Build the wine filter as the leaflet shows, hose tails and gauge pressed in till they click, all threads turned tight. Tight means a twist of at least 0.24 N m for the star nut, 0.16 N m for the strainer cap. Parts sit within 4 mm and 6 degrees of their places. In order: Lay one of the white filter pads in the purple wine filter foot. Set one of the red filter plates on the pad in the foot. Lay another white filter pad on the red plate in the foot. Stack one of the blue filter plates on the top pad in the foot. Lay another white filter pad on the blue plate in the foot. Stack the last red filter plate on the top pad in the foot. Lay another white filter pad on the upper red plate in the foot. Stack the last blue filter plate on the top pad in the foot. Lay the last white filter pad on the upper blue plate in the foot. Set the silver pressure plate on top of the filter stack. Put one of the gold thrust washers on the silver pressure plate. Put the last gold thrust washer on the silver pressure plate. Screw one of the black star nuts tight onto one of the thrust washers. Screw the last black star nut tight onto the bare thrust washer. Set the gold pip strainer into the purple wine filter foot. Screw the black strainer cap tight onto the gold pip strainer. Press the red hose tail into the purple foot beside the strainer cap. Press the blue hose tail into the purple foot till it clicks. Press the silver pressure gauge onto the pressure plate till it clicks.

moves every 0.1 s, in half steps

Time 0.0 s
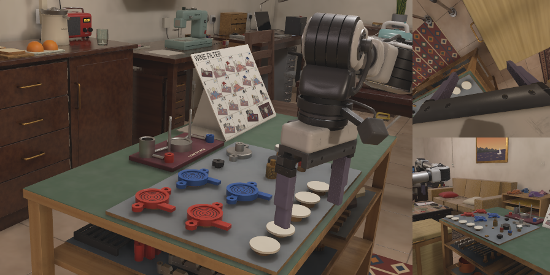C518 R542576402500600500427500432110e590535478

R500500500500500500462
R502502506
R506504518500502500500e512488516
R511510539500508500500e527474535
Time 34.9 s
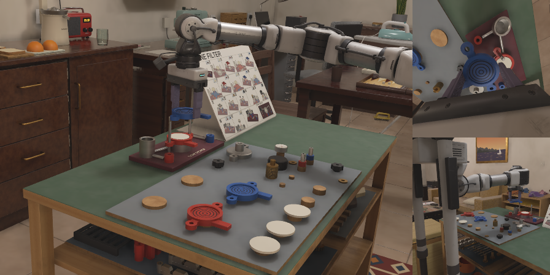C518 R492589577501600500429501571075e581539592

R477478613501500502500
R479490596
R487510561
R493524528
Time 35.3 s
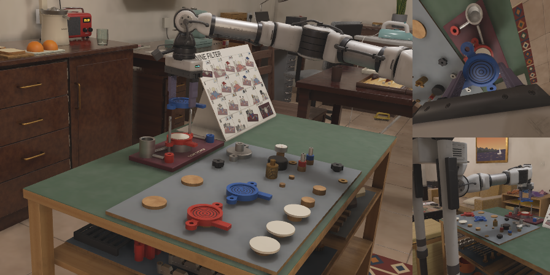C518 R489589593500600500429500571075e579538591

R498526507
R500516500
R500506500
hold
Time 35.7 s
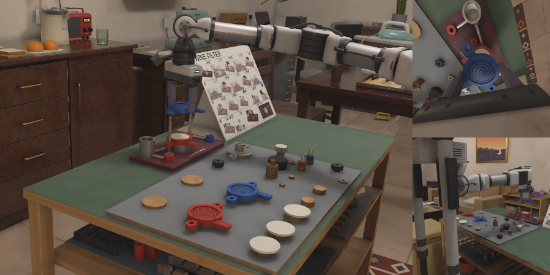C518 R489591594500600500429500571075e579539591

hold
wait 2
R500506500
R500512500
R500516500
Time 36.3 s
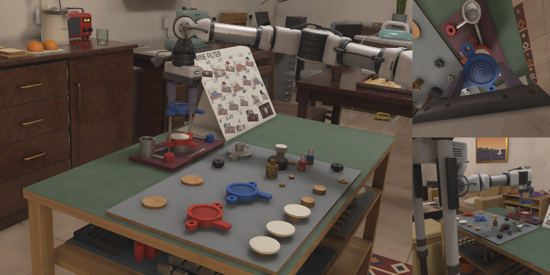C518 R489593594500600500429500571075e579540591

R500514500
R500508500
hold
R500500500
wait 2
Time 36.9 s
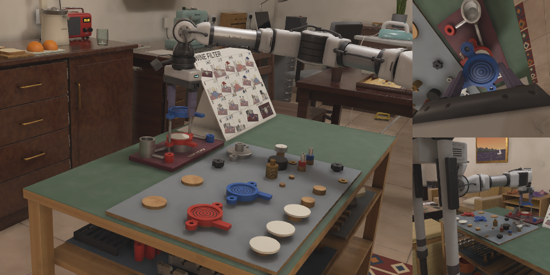C518 R488595594500600500429500571075e579541591

R500508500
R500520500
R500538500
R500552500
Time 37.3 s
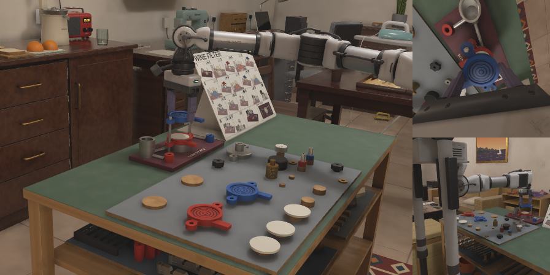C518 R488600594500600500429500571075e579543591

R500560500
R500558500
R500546500
R500532500500500500511
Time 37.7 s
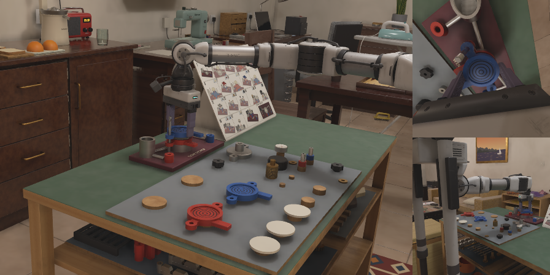C518 R488610594500600500429500571075e579548591

hold
hold
R500500500
hold
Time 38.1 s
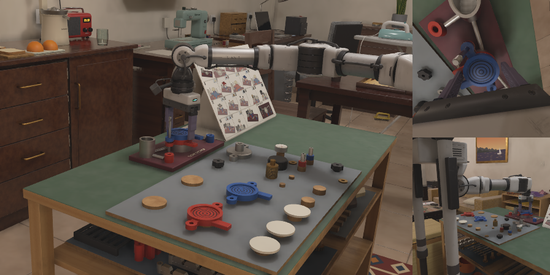C518 R488612594500600500429500571086e579549591

hold
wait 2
R502488499
R504474494500500500486
R514458478
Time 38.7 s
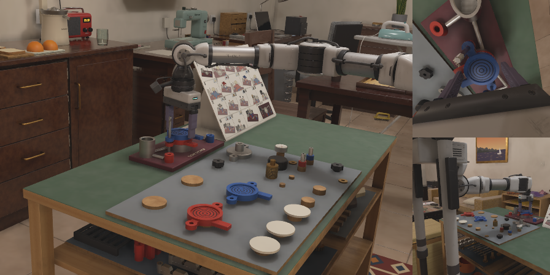C518 R489609594500600500429500571086e580548592

R528452457500498500500
R548462429500494500500
R566480408499492498500
R576496392499492498500
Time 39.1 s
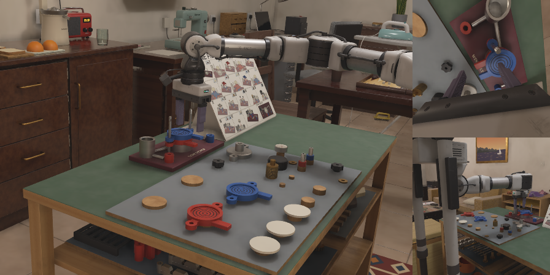C518 R497602581500600500427499568072e587545598

R577502390499492498500
R578506387499492498500
R577508390497492499500
R576508388497492499500
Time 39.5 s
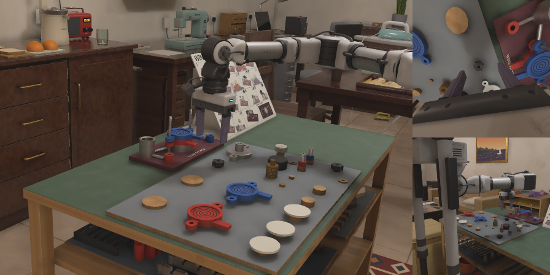C518 R513603559500600501423499564072e593544602

R577506390497492499500
R578506387500492500500
R576506388500492500500
R576506388499492498500
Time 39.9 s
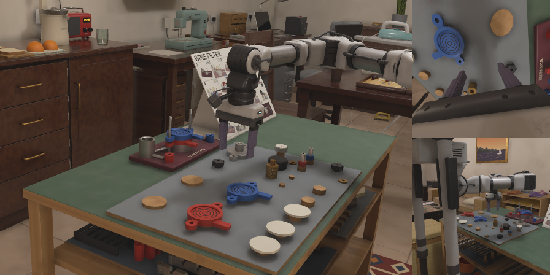C518 R528604537499600501420499560072e592544602

R576506388499492498500
R577506390499492498500e461530471
R577506390499492498500e451534462
R575508390497492499500
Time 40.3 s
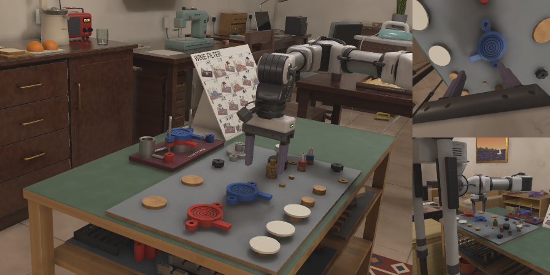C518 R544605515500600500417500556072e585548596

R574510393500492500500
R565516406500492500500
R552526423500494500500
R531532454
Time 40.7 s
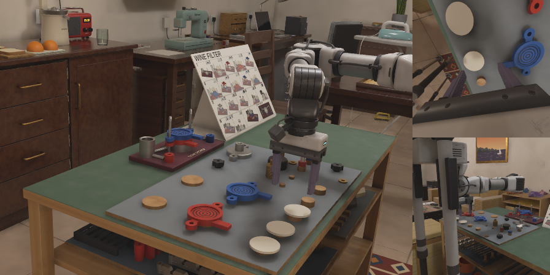C518 R557608496500600501414499551072e573549585

R514532478497498499500
R505524496
R500516500
hold
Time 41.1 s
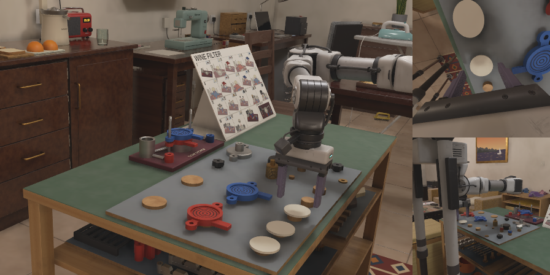C518 R559613493500600500414500550072e572552583

hold
hold
R500500500
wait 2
R501510502
R503520501
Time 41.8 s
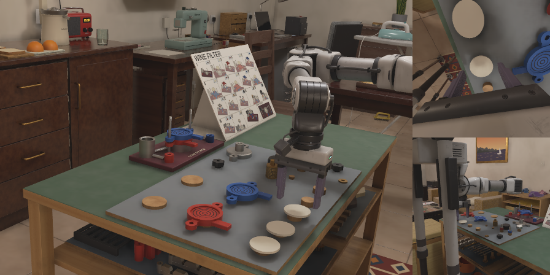C518 R559614494500600500414500550072e572553584

R503528501e504522501
R501526502
R501518502
hold
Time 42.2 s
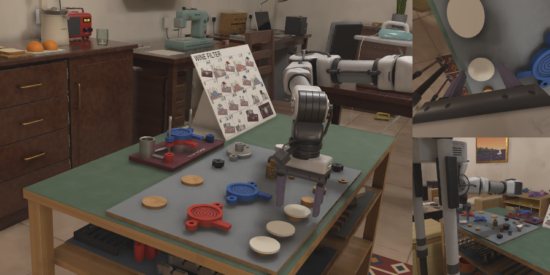C518 R559619494500600500414501550072e573556584

R500500500
R498498501501500502483
hold
R500500500
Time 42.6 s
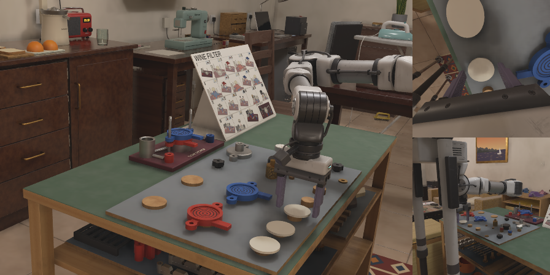C518 R559619494500600500414500550067e573556584

hold
hold
hold
R500488500
R499474503
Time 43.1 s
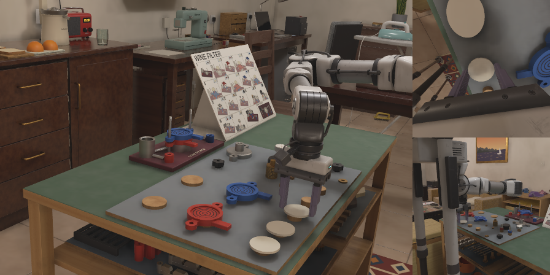C518 R559618494500600500414500550057e573555584

R488452515
R477438533
R456442563
R439458588
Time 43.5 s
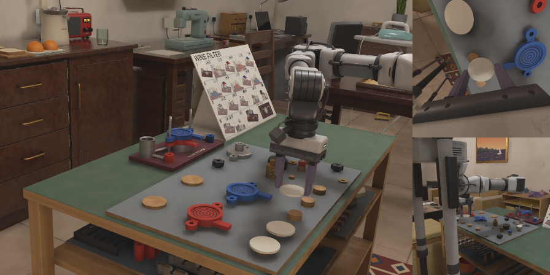C518 R555608500499600500414499550057e577549589

R428476605499500498500e558486552
R423486608e556494549
R423492610e548500537
R423492610
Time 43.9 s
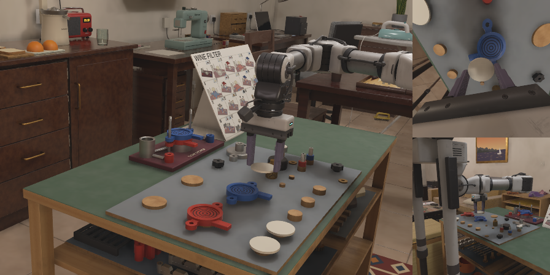C518 R542604519500600499414501550057e588547599

R423492610
R423494608
R423492608
R423492610
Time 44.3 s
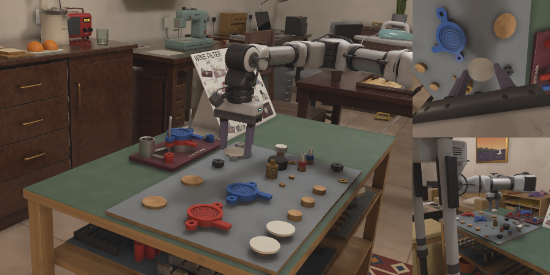C518 R524603543500600499414501550057e593546602

R421492611
R423492608
R423492608
R423492608
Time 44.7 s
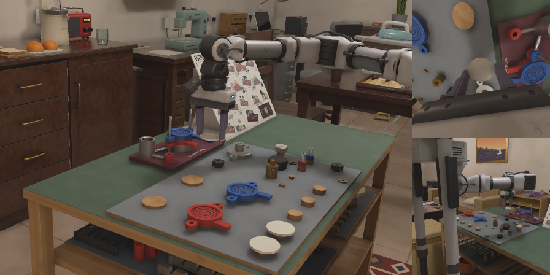C518 R509601565501600499414501550057e592544601

R421492609
R423494604
R431498595
R443504581
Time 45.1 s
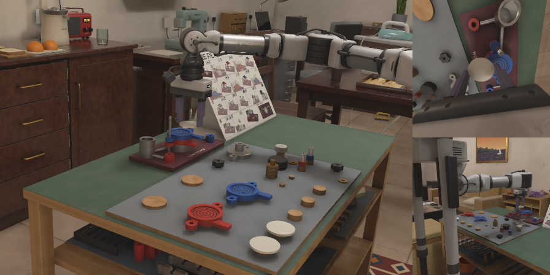C518 R494600587501600499414501550057e584543595

R460512551
R479522524
R491522505
R496514501
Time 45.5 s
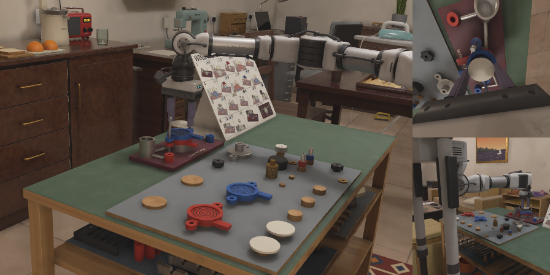C518 R489603594501600500414501550057e579544591

R498506501501500502500
hold
hold
hold
hold
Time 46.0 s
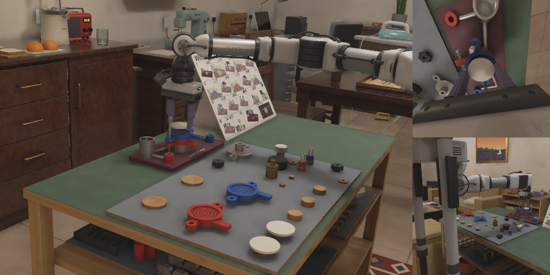C518 R488604594500600500413500550057e579545591

R501510497
R501520497
R500526500
R501522502500500500511
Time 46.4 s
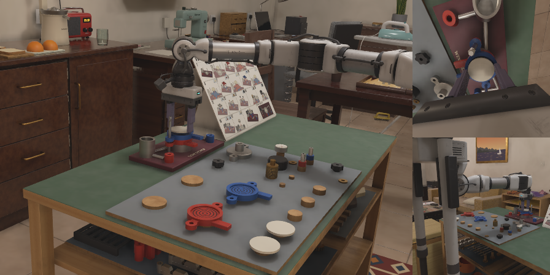C518 R488608594500600500414500550057e579546591

R500514500
hold
hold
hold
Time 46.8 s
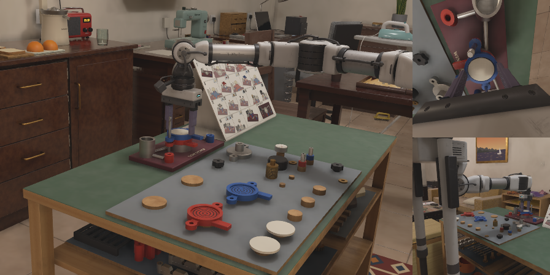C518 R489609594500600500414500550068e579547591

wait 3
R500488500
R499470498
R501438491
R503416478500498500521e505466503
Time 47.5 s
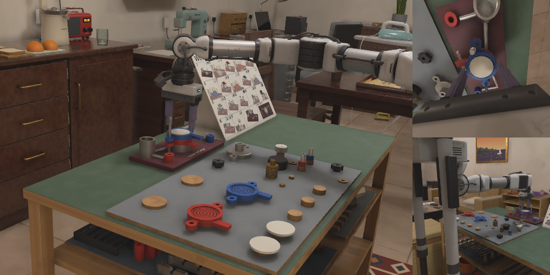C518 R489603593500600500414500550068e579544592

R511412444500496500500
R517432406500494500500
R522470377499492498500
R522504366499490498500
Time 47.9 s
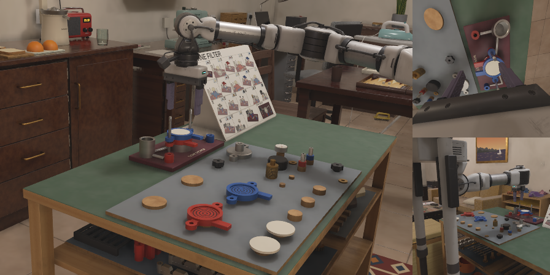C518 R491589577499600500412499547083e581539593

R523524361499490498500
R525530361500492500500
R524528359500492500500
R525528361500490500500
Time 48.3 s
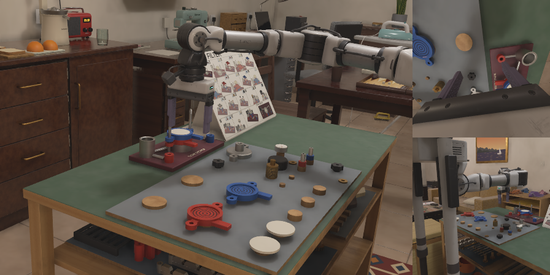C518 R496595549500600501409499541089e578541590

R525528361499490498500
R523528361497492499500
R522528360498492501500
R523528361500490500500
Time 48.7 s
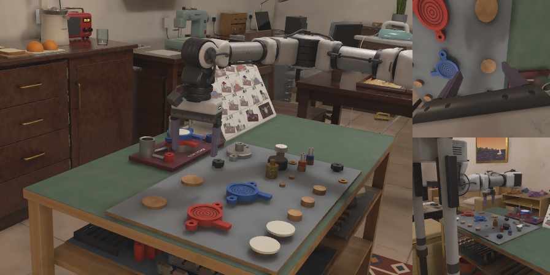C518 R501600521500600500407500536089e570543581

R525528361500490500500
R524526363500490500500e457522428
R522526372498492501500e461524429
R518528391498494501500e467518433
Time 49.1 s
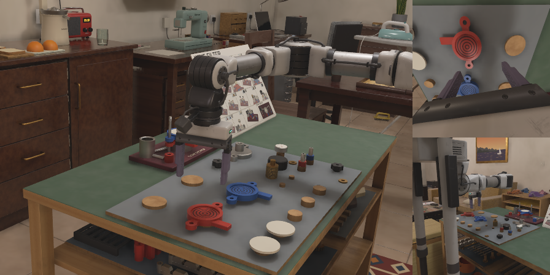C518 R506605494500600500404500529089e561547566

R512532428500496500500
R506532462
R502524487
R501514496
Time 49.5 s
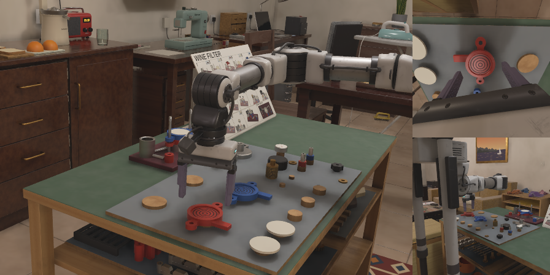C518 R508611484500600501404500527089e558549559

R500506500
hold
hold
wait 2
R500508500500498500500
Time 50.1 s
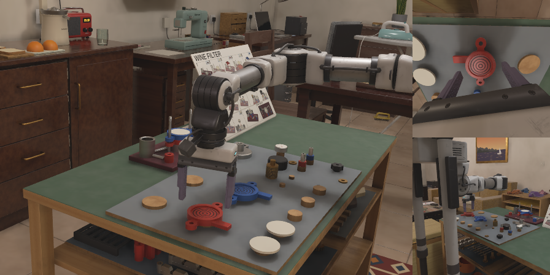C518 R508612484500600500404500528089e558550560

R503516501
R503530501500498500500
R503536501500498500500
R500534500
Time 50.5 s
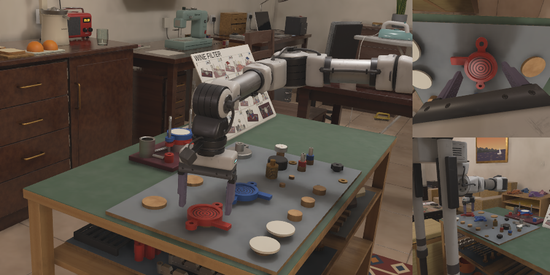C518 R508617484500600500403500526089e558552560

R500522500
R500512500
hold
hold
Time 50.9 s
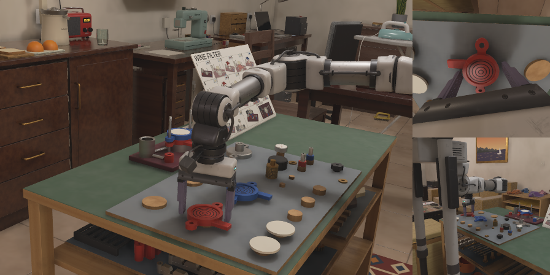C518 R508620484500600500403500526089e558554559

R500500500500500500482
hold
hold
hold
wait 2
